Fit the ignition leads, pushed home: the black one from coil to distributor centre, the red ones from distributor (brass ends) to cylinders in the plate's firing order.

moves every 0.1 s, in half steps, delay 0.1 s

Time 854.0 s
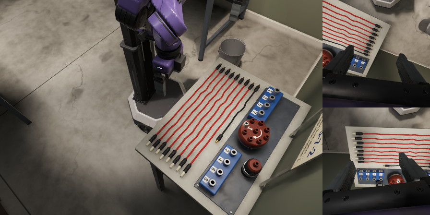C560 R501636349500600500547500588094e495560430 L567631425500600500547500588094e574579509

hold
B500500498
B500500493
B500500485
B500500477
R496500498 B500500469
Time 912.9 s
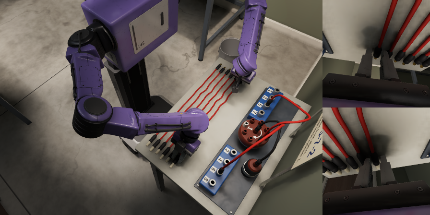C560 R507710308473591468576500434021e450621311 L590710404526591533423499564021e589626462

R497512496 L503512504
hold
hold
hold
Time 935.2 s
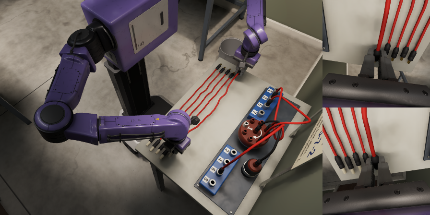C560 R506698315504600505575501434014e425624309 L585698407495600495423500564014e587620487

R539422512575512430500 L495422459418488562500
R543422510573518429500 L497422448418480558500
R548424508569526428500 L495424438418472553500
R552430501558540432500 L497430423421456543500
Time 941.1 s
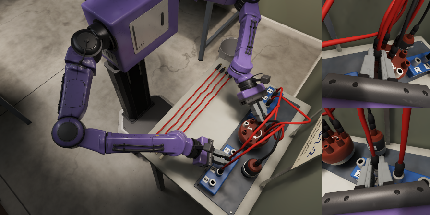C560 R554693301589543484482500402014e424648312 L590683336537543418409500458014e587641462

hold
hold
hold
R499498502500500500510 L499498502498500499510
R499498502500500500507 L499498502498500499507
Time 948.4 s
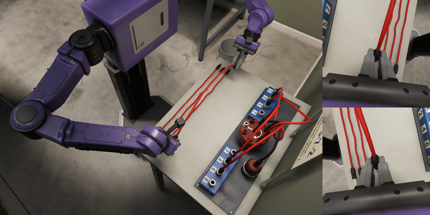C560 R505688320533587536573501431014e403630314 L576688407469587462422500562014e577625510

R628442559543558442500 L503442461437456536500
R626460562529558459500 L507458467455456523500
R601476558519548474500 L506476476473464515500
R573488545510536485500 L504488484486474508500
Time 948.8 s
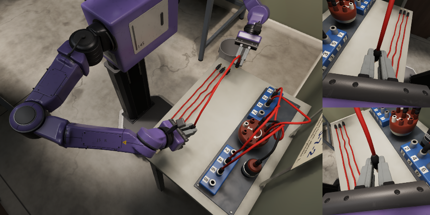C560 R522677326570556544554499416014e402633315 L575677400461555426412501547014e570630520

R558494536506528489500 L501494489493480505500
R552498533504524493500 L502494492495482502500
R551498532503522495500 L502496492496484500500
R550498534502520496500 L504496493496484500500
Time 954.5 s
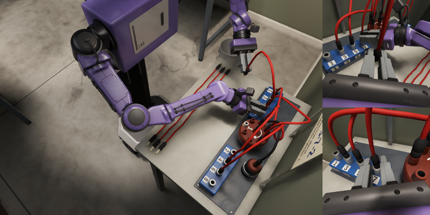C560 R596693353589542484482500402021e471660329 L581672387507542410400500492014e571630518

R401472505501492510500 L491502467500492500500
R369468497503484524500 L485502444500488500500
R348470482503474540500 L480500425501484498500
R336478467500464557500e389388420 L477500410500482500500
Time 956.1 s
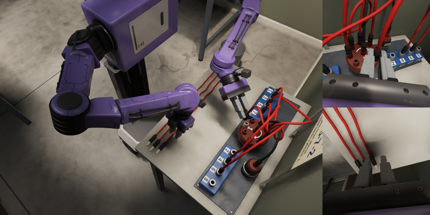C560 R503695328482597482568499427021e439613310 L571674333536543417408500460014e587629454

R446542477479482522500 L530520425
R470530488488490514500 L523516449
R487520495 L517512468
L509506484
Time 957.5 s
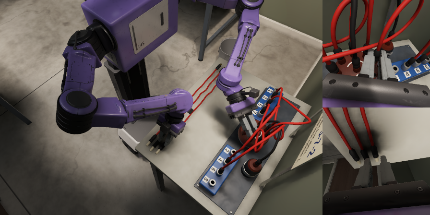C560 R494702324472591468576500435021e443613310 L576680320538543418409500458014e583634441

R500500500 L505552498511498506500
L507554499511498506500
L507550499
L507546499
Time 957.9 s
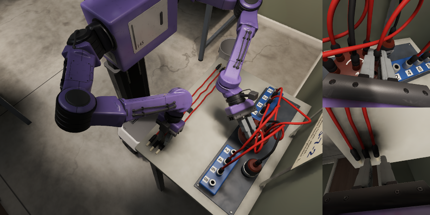C560 R494702325472591468576500435021e443613310 L576683320537543418409500458014e582636440

L504524500507500504500
L502502501502500501500
L500496500
hold
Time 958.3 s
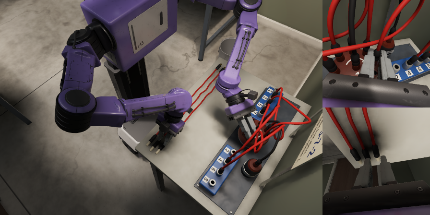C560 R494702324472591468576500435021e442613310 L576683320538542417409500458014e582636441

hold
hold
hold
hold
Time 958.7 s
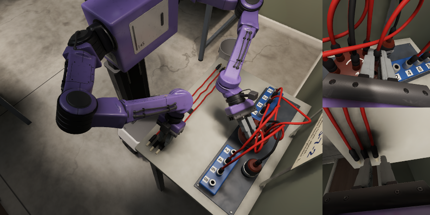C560 R494702324472591468576500435021e442613310 L576683320537543418409500458014e582635441

L500496500498500499510
L500496500498500499507
L499498502
hold
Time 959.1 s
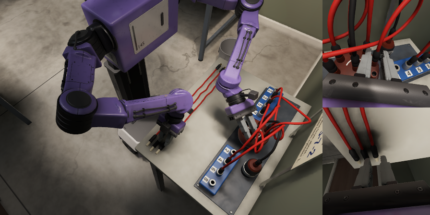C560 R494702324472591468576500435021e442613310 L576683320538542418409500458021e582635441

L499500506
L493496517
L484490537502502501500
L473482562
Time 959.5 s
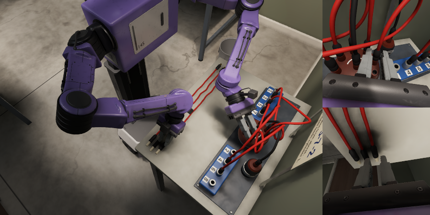C560 R494702324472591468576500435021e442613310 L576682321538542418409500458021e583635442

L468476596511508504500
L465474627523518508500e532450609
Re500500500 L472480647541530513500e526430631
L481492654557540517500e514420636
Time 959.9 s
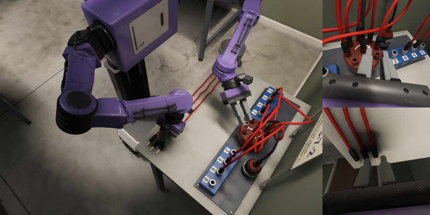C560 R494702324472591468576500435021e442613310 L571679337532549419407500464021e587630452

L490500654568548517500e502420622
L497510651576554515500e493430599
L500514650582560513500
L499520648585562508500
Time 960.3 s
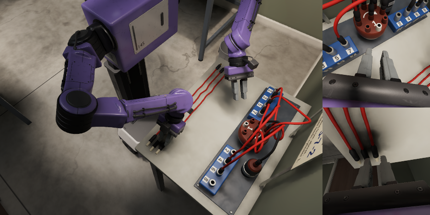C560 R494702324472591468576500435021e442613310 L571679361510578438401503488021e588618472

L500524649586564502500
L502530650586564493500
L505536649587562484500
L508542648584560476500
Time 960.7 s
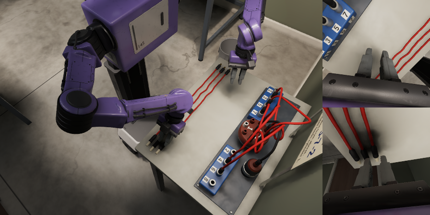C560 R494702324472591468576500435021e443613310 L571683382497596473402502519021e587610477

L509550642580556471500
L508556630569552470500
L510560610558544470500
L509560587544536474500
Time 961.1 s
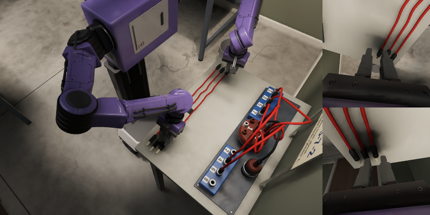C560 R494702324472591468576500435021e443613310 L573692407512598518415501553021e585602471

L507554563532526479500
L504544539
L503530520509508491500
hold
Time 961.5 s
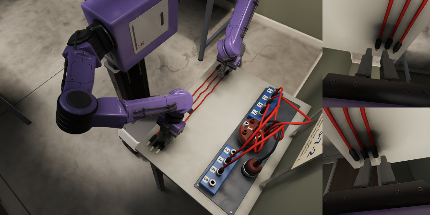C560 R494702324472591468576500435021e443613310 L574701417526591532423500564021e584601463

hold
L499502502
hold
hold
R498508499 L502508501
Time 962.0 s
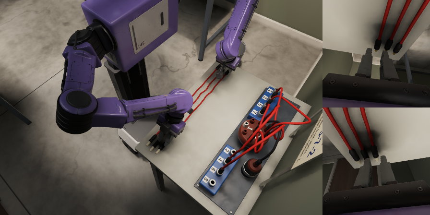C560 R494702324472591468576500435021e443613310 L574702417528591532424500565021e584601461

R496518498 L501518503
R496534495 L504534505
R493544492 L505544507
R491546491 L507548508
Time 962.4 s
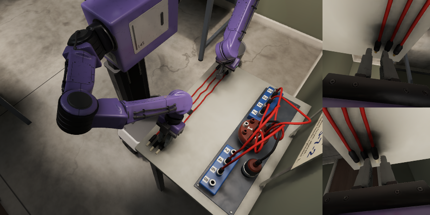C560 R494705324472591468576500435021e443614310 L574704418528591532424500565021e584603461

R491542491 L509542509
R494530494 L507530508
R496520495 L505520507
R497510496
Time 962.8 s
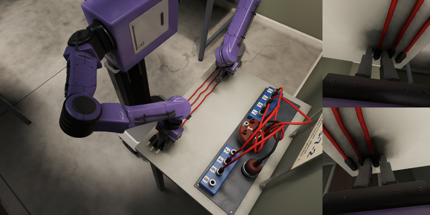C560 R493711322472591468576500435021e443617310 L575711419528591532424500565021e585607459

hold
hold
hold
R500500500500500500479 L500500500500500500479
hold
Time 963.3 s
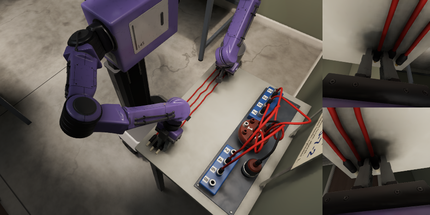C560 R493713322472591468576500435021e443618310 L576713419528591532424500565021e585607459

hold
hold
Le503512506
Le507522516
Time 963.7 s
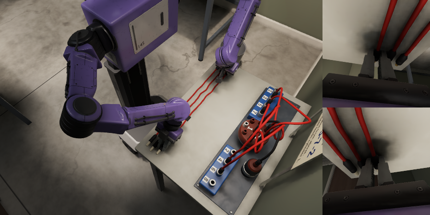C560 R493713322472591468576500435014e443618310 L576713419528591532424500565014e585607459

Le510532524
Re489518496
Re479534493
Re473550492
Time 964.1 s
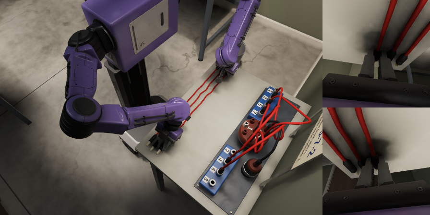C560 R493713322472591468576500435014e443619310 L576713419528591532424500565014e587611462

Re470548493
R500490500502500496500e469532494 L498490499498500504500
R502478501507498492500e457512495 L499478497491500509500
R505458503521500482500e427502496 L498458495478500520500
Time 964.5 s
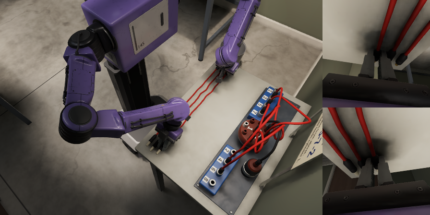C560 R493712322473591469576500435014e439625309 L576712419527591532424500565014e587611463

R509440505537500470500 L496440491463498530500
R517426507555502455500 L494426481445498545500
R524420511568502442500 L493420476431496555500
R530420512577504435500 L494418469421496564500
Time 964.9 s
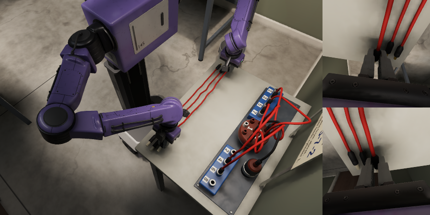C560 R494703323489599489576501435014e425626309 L575703417510599512423500564014e586611480

R535418510580506430500 L495418463416494566500
R544418508579510427500 L496420454414490565500
R552418506577516426500 L498420446413484562500
R563420502573526426500 L497422430414472558500
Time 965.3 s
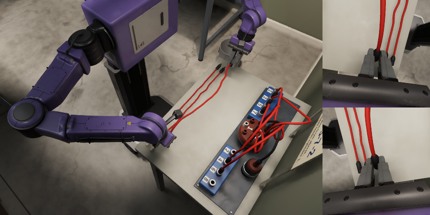C560 R499692324522594526574501433014e404628314 L574691413478594473422499562014e578622509

R573422497567536427500 L495424413416462550500
R578434491554548436500 L493436393428448536500
R581450485538558448500 L489452382444436524500
R573466483525560463500 L486466388461436517500
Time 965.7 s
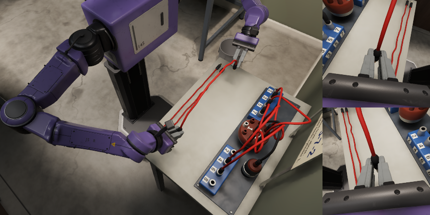C560 R511678324565559547559499419014e396630318 L573678398466560427410502544014e572628517

R555482487514548478500 L485478412474448511500
R539492492507534488500 L486486438485464506500
R528500495504524493500 L488492455492474502500e525484466
R523502496502520496500 L486498463496480503500e524486465
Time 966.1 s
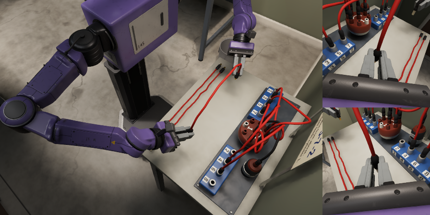C560 R520675322582547532537500407014e394630319 L571675384486547413401501517014e575626513

R521502495502518496500 L488498464495482502500e523490462
R521500495501518498500 L488498464497484501500
R522500494501518498500 L491494463496482500500
R521500495501518498500 L493494462496480500500
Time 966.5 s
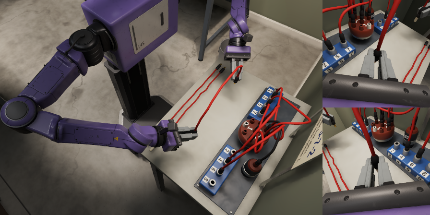C560 R523675321586545524527500404014e395631318 L569674378494546411400500507014e579624507

R521500495500518496500 L493494462495478502500
R524502493499520497500 L494494458495478502500
R527506492499520497500 L493494450496478500500
R530508491501520498500 L493494446496476498500
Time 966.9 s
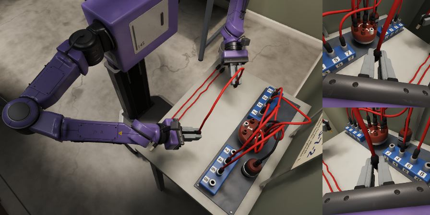C560 R527676320589544515516500401014e397630317 L568674372504544410400500496014e582627501

R532508492501520498500 L494496444498476499500
R532510492501520498500 L492496443498476499500
R532508492501522498500e529516489 L491496445497476501500
R549512486501526498500 L493500425498472499500
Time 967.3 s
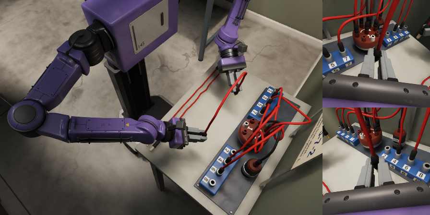C560 R532677319590543505506500400014e401630315 L567673362516543411402500482014e587629489

R577520476499534497500 L498502392498464499500
R601526469499536497500 L508508365498464499500
R613530464502530496500 L520514360500470500500
R609528468501522498500 L528518378500480500500
